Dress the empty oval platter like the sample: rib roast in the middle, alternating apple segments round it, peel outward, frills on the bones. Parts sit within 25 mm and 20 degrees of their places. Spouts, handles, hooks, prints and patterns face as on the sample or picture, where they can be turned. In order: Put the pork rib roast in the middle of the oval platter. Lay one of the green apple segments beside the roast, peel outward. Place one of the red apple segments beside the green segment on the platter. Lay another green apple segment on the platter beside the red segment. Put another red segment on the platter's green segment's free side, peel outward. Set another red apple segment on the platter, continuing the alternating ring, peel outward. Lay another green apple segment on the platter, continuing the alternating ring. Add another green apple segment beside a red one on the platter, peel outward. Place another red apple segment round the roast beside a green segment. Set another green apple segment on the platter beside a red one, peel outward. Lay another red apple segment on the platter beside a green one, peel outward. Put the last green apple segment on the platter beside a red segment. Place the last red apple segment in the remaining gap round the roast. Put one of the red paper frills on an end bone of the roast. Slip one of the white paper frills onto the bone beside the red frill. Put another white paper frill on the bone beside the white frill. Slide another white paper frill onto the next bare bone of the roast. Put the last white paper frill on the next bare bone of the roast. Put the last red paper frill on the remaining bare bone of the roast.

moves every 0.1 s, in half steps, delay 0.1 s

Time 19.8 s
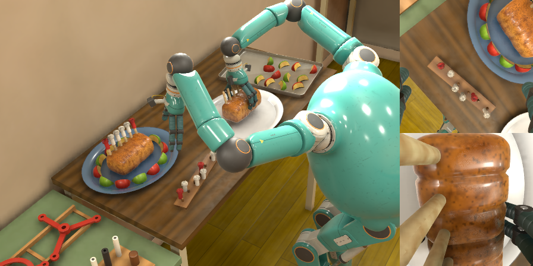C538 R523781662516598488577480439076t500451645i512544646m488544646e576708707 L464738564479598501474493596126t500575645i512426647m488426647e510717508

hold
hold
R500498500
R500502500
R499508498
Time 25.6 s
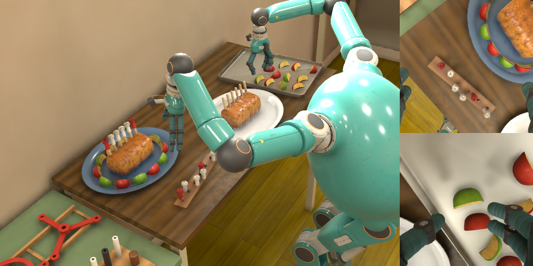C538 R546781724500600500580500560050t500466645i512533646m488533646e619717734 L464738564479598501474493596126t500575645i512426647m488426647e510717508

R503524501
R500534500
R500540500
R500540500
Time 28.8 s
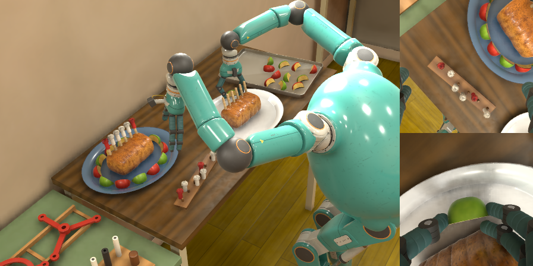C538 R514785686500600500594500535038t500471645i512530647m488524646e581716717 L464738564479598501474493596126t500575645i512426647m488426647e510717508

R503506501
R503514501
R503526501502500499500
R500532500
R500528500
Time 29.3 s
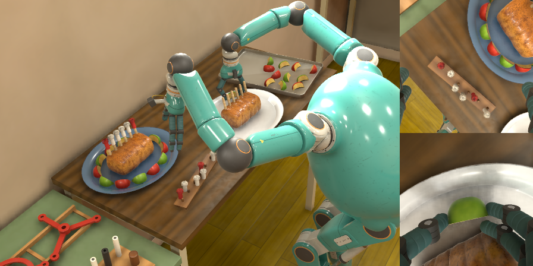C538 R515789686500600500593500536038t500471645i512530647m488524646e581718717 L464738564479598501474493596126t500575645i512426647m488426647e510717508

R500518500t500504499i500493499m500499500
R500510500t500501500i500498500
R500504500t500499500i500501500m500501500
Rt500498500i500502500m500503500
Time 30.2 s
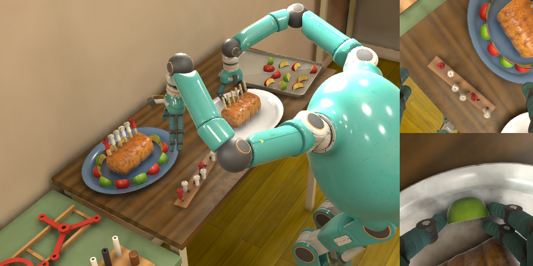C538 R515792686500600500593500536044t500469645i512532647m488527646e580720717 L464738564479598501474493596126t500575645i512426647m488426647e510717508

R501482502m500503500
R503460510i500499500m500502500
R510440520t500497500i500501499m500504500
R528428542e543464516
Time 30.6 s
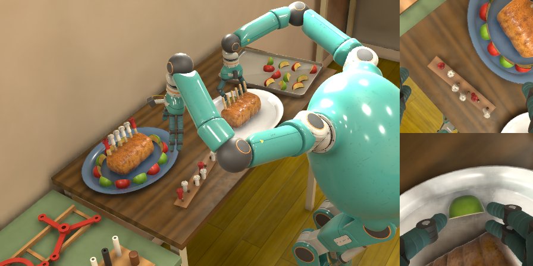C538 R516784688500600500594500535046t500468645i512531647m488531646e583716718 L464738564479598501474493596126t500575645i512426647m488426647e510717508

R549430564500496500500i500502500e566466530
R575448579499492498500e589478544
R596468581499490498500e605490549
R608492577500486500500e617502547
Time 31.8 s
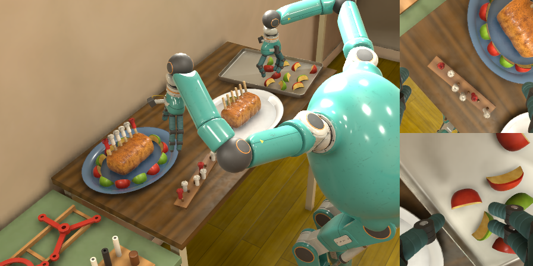C538 R557781718500600500585500552050t500466645i512533647m488533647e628717734 L464738564479598501474493596126t500575645i512426647m488426647e510717508

R500500500
hold
R502506499498498501500
R502514499498496501500
R502524499
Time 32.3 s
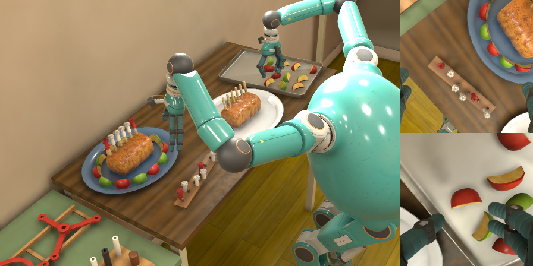C538 R557782718500600500584500554050t500466645i512533647m488533647e629717734 L464738564479598501474493596126t500575645i512426647m488426647e510717508

R500534500
R500540500
R500538500e492504500
R500528500
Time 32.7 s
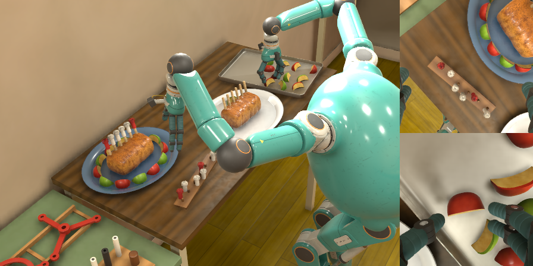C538 R557790718500600500584500554050t500466645i512533647m488533647e628719735 L464738564479598501474493596126t500575645i512426647m488426647e510717508

R499518498500500500500t500504500i500495500m500496500
R500510500t500512500i500488500m500488500
R500504500t500512500i500488500m500488500
Rt500500499i500499500m500501500
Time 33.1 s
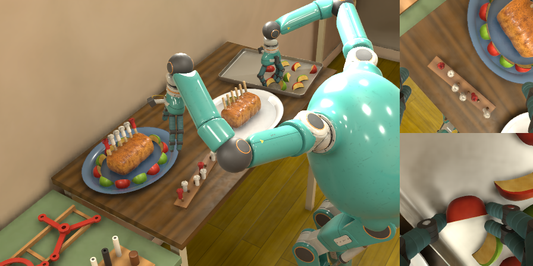C538 R557793718500600500584500554039t500471646i512530648m488524647e627720735 L464738564479598501474493596126t500575645i512426647m488426647e510717508

Rt500502498i500496498m500503499
Rt500504498i500494498m500502499
Ri500495498
Rt500507499i500493499m500497500
R500498500
R500492500
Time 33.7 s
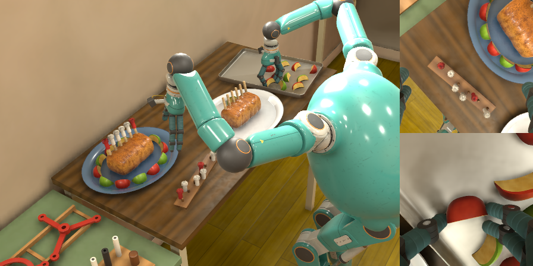C538 R557793718500600500584500554040t500471645i512530647m488525646e627720735 L464738564479598501474493596126t500575645i512426647m488426647e510717508

R500478500i500491499
R497462499
R492442494500502500500
R483430484500506500500
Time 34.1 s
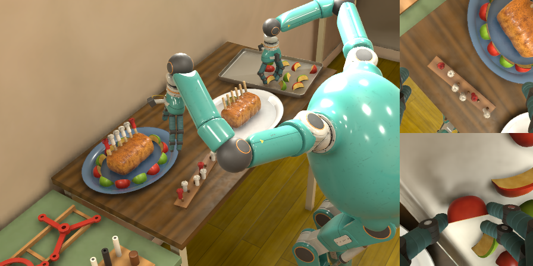C538 R557787717500600500584500554039t500471645i512530647m488524646e628718735 L464738564479598501474493596126t500575645i512426647m488426647e510717508

R462432464500520500500
R443446444499536498500e431468482
R428468430501554497500e413468475
R422492426502568499500e407476470
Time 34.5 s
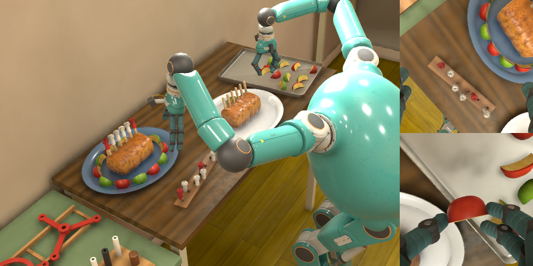C538 R547774709500600499593500536039t500471645i512530647m488524646e615711731 L464738564479598501474493596126t500575645i512426647m488426647e510717508

R426524429501564502500e411490469
R434546437501554502500
R452560452500534500500
R467564468500516500500
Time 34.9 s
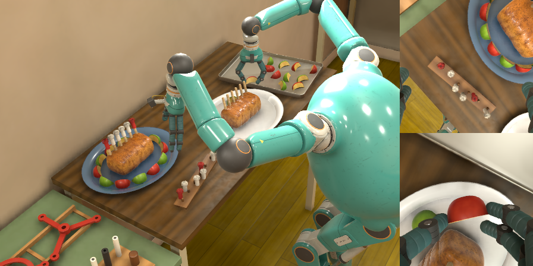C538 R532780694500600500600500494039t500471645i512530647m488524646e597711725 L464738564479598501474494596126t500575645i512426647m488426647e510717508

R482558483
R491544492499502503500
R497528497
R500516500t500505499i500493498m500499499
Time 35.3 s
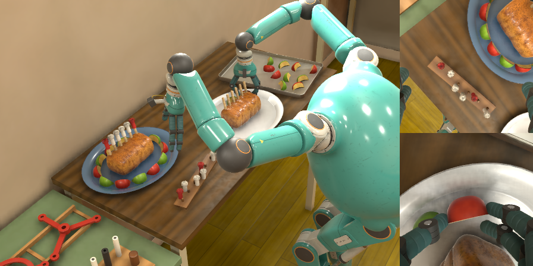C538 R529791691500600500599500489039t500471645i512530647m488524646e592716724 L464738564479598501474493596126t500575645i512426647m488426647e510717508

R500508500t500502500i500498500m500499500
Rt500499500i500501500m500501500
Rt500498500i500502500m500503501
Rt500497500i500503500m500504500
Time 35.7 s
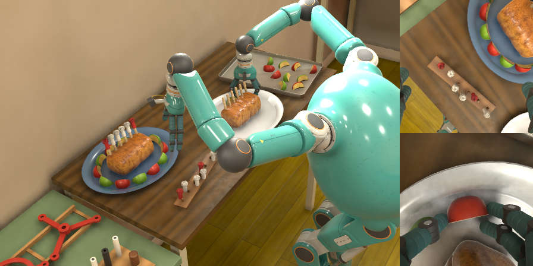C538 R528792691500600499599500489040t500470645i512532648m488523646e592716724 L464738564479598501474493596126t500575645i512426647m488426647e510717508

hold
Ri500501500m500503500
Ri500499500m500504501
hold
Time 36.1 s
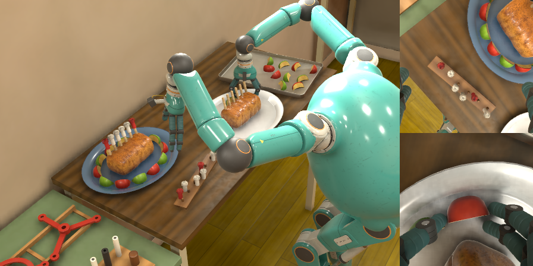C538 R528792691500600499599500489046t500468645i512533648m488528646e592716724 L464738564479598501474493596126t500575645i512426647m488426647e510717508

R501492502i500498499m500503500
R503482501m500502500
R508460506
R519440515t500498500i500502500m500503500
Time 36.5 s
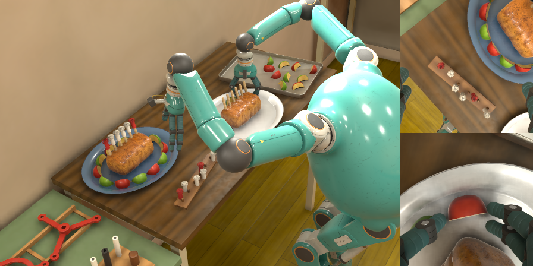C538 R529788691500600499599500489046t500468645i512531647m488531646e594715724 L464738564479598501474493596126t500575645i512426647m488426647e510717508

R544430533500498500500i500502500e559466513
R572432549500496500500m500502500
R596450558500492500500
R611470562499486498500
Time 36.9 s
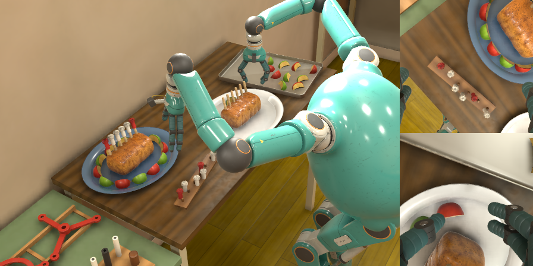C538 R544774701499600499600501493050t500466645i512533647m488533646e612710729 L464738563479598501474493596126t500575645i512426647m488426647e510717508

R620486561501482497500
R625496558501482497500
R626506555499480498500
R623514552499480498500
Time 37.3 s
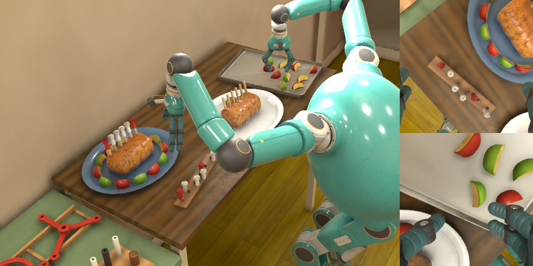C538 R570773713499600500600501507050t500466645i512533647m488533646e642715733 L464738564480598501474493596126t500575645i512426647m488426647e510717508

R611524547499482498500
R593528538500484500500
R560530523500488500500
R529528512499492498500
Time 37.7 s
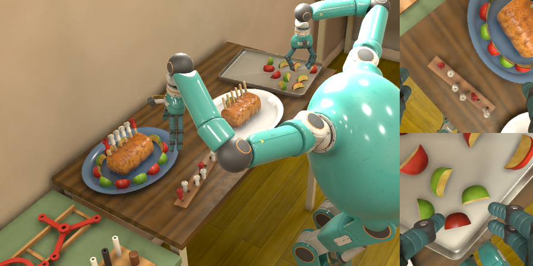C538 R590779721499600500598501518050t500466645i512533647m488533646e664722728 L464738564479598501474493596126t500575645i512426647m488426647e510717508

R510518505
hold
hold
hold
R492504496
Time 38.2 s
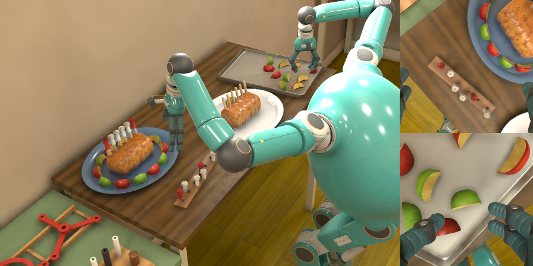C538 R592781721500600499598500520050t500466645i512533647m488533646e665722728 L464738564479598501474493596126t500575645i512426647m488426647e510717508

R489512491503498501500
R491526492
R497536499
R500540500
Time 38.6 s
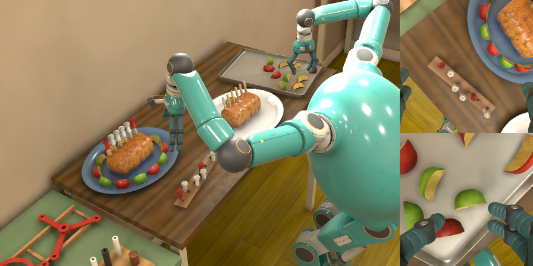C538 R590785720500600500598500521050t500466645i512533647m488533646e663722728 L464738564479598501474493596126t500575645i512426647m488426647e510717508

R500538500
R500528500
R500518500t500504500i500496500m500496500
R500510500t500512500i500488500m500488500
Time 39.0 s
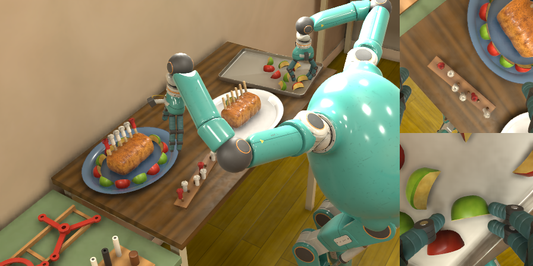C538 R590792720500600500598500521050t500466645i512533647m488533646e663723729 L464738564479598501474493596126t500575645i512426647m488426647e510717508

Rt500512500i500488500m500488500
Rt500501500i500499500m500501500
Rt500503498i500497498m500502499
Rt500505498i500495498m500502499
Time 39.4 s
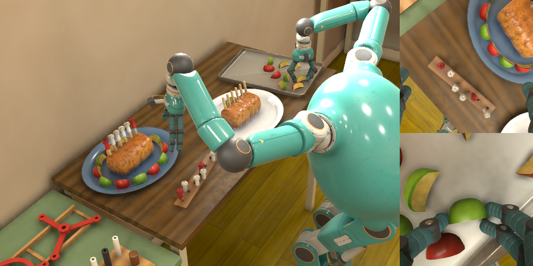C538 R590793720500600501598500521040t500471646i512530647m488525647e663723729 L464738563479598501474493596126t500575645i512426647m488426647e510717508

hold
Rt500507499i500492499m500497500
R500496500m500497500
R500490500
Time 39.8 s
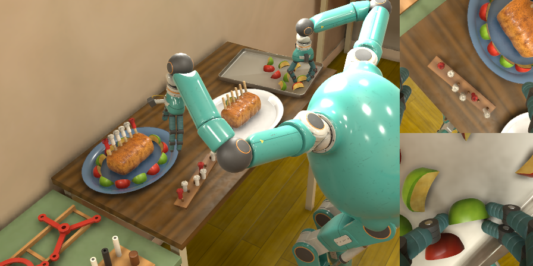C538 R590792720500600500598500521038t500472645i512530647m488524646e663723729 L464738564479598501474493596126t500575645i512426647m488426647e510717508

R500476500m500498500
R495462497
R481444491500502500500
R464436480500508500500
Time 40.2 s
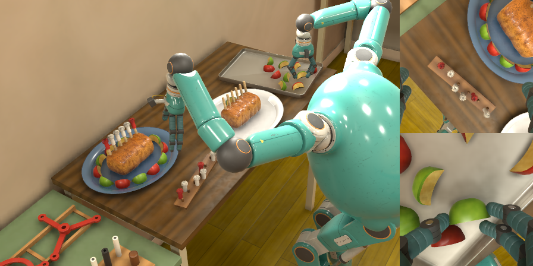C538 R588785720500600500598500520037t500473646i512530647m488522646e662722729 L464738564479598501474493596126t500575645i512426647m488426647e510717508

R437440465500522500500e426470517
R416452451499538498500
R405466444500558500500
R404480440500574500500
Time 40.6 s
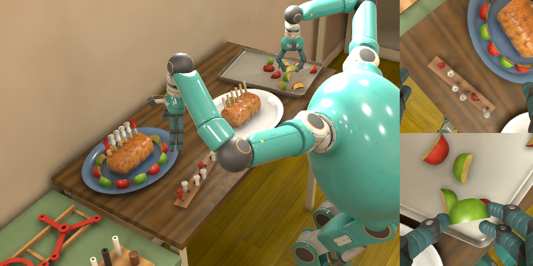C538 R572774710500600500600500493037t500473646i512530647m488522646e642714733 L464738564479598501474494596126t500575645i512426647m488426647e510717508

R403492438500582500500
R405504435501582502500e384468484
R410524434501572502500e388474476
R420540437501556502500e396488474
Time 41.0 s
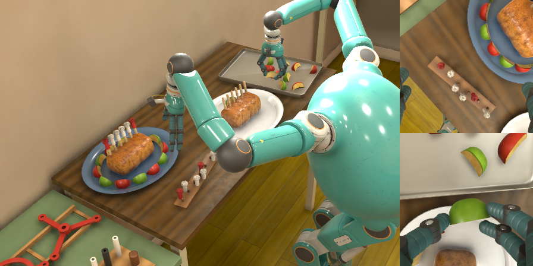C538 R551775696500600500580500439037t500473646i512530647m488522646e616708729 L464738564479598501474494596126t500575645i512426647m488426647e510717508

R443558451500536500500
R464566465500518500500
R481560481499508503500i500490498
R493548492
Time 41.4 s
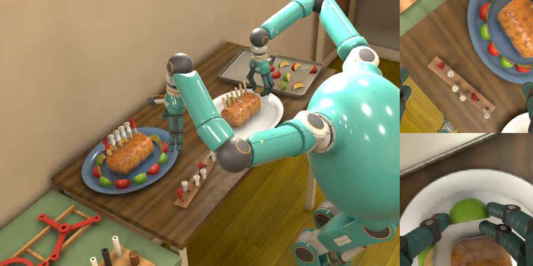C538 R542788688501600500567500426037t500473646i512530647m488522646e602711726 L464738564479598501474494596126t500575645i512426647m488426647e510717508

R499530498
R500516500t500504499i500493499
R500508500t500501500i500498500
R500504500t500499500i500501500m500501500
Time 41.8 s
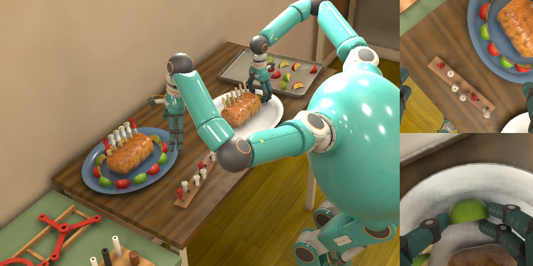C538 R542792688500600500567500426037t500472646i512531647m488522646e601713727 L464738564479598501474493596126t500575645i512426647m488426647e510717508

Rt500498500i500502500m500502500
Rt500497500i500503500m500504500
hold
Rt500498500i500501500m500505501
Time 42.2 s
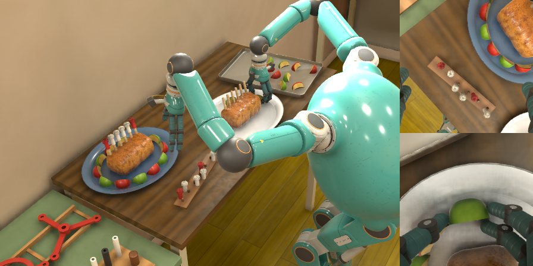C538 R542792688500600500567500426043t500469646i512533647m488525646e601713727 L464738564479598501474493596126t500575645i512426647m488426647e510717508

Ri500498500m500505501
hold
R500492500i500498499
R502482499i500498499
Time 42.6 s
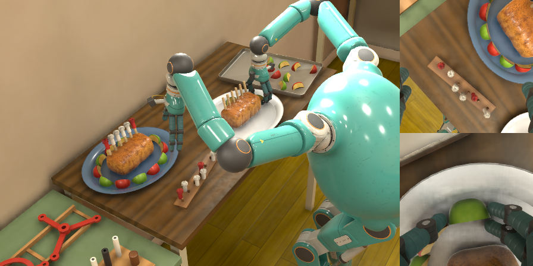C538 R542792688500600500567500426045t500468646i512532647m488530647e601713727 L464738564479598501474493596126t500575645i512426647m488426647e510717508

R509462501m500501500
R520444502502498499500t500497500i500502500m500503500e529470497
R542432508500492500500
R568432517499482498500
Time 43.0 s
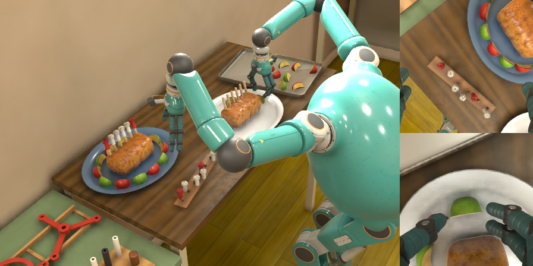C538 R546781688499600500569500428048t500467646i512532647m488532647e608708727 L464738563480598501474493596126t500575645i512426647m488426647e510717508

R589446531499460498500
R602466544499440498500m500501500
R606488553500424500500
R604506558500414500500
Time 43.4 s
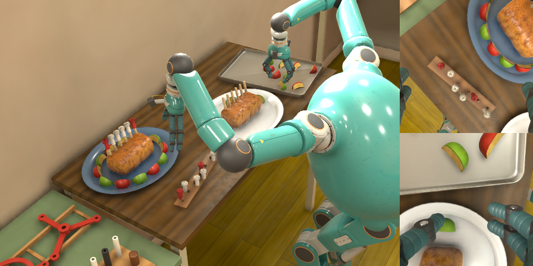C538 R567773697499600500592501461050t500466646i512533647m488533647e633711732 L464738564479598501474493596126t500575645i512426647m488426647e510717508

R591522556499414498500
R573532546499422498500
R542534529501442497500
R519528513501464497500
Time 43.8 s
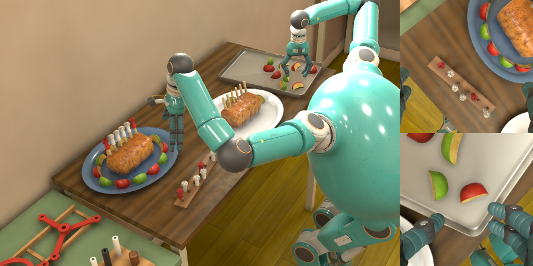C538 R583779706500600500599500516050t500466646i512533647m488533647e653718731 L464738564479598501474493596126t500575645i512426647m488426647e510717508

R503516503500482500500
R500506500500494500500
hold
hold
R494506500500506500500
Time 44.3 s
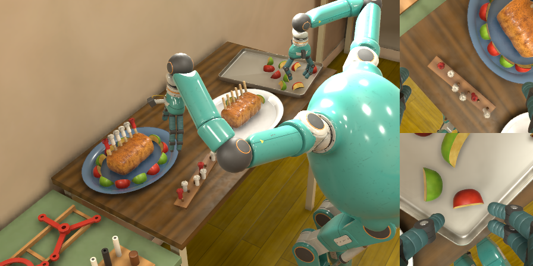C538 R584781707500600500597500523050t500466646i512533647m488533647e654719731 L464738564479598501474493596126t500575645i512426647m488426647e510717508

R489512499500508500500
R491522499500506500500
R496532499
R500536500
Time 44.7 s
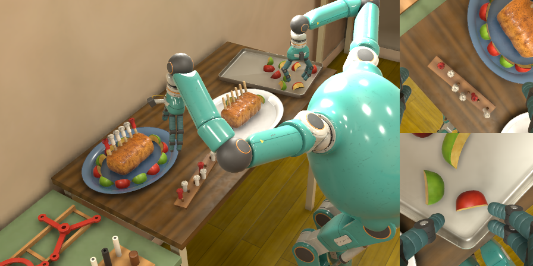C538 R582784707500600500598500519050t500466646i512533647m488533647e651719732 L464738564479598501474493596126t500575645i512426647m488426647e510717508

R499532498
R499528498e494496500
R499522496
R498512494
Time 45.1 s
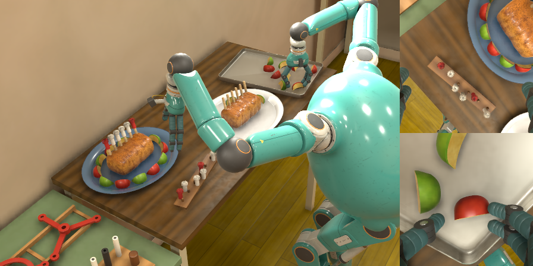C538 R582791706500600500598500519050t500466646i512533647m488533647e650719732 L464738564479598501474494596126t500575645i512426647m488426647e510717508

R499508496t500505500i500496500m500496500
R499506498t500512500i500488500m500488500
R500504500t500513500i500488500m500488500
Rt500502499i500499499m500500499
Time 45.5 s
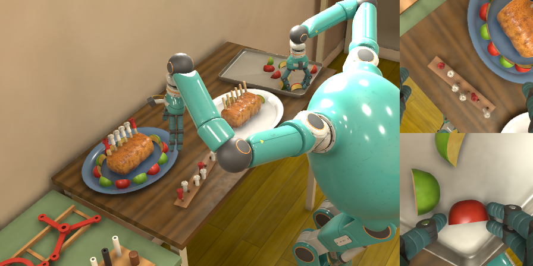C538 R582793706500600500598500519040t500471646i512529647m488527647e649719733 L464738564479598501474493596126t500575645i512426647m488426647e510717508

Rt500504498i500497498m500501499
Rt500506497i500495498m500501499
hold
Rt500507499i500492499m500497500
